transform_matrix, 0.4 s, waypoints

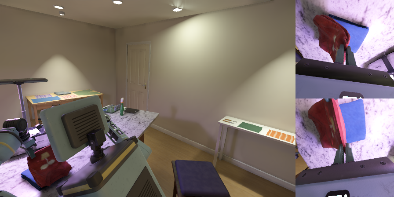R 552 -59 176, 0 18 -98, 100 -3 0, 6. L 554 64 176, -1 -23 -97, 100 -3 0, 7. Base. Camera -304 505 727, 36 -90 -25, -92 -38 5
right matrix: 0.025 1.000 0.005 0.552 0.983 -0.026 0.182 -0.059 0.182 0.000 -0.983 0.176; gripper: 0.006
left matrix: 0.030 1.000 -0.007 0.554 0.973 -0.031 -0.228 0.064 -0.229 0.000 -0.974 0.176; gripper: 0.007
base: 0.000 0.000 0.000

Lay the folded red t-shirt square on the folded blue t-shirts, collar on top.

right matrix: 0.047 0.995 -0.083 0.612 0.982 -0.031 0.186 -0.059 0.183 -0.091 -0.979 0.107; gripper: 0.007
left matrix: 0.015 0.995 -0.096 0.613 0.973 -0.037 -0.226 0.065 -0.229 -0.090 -0.969 0.107
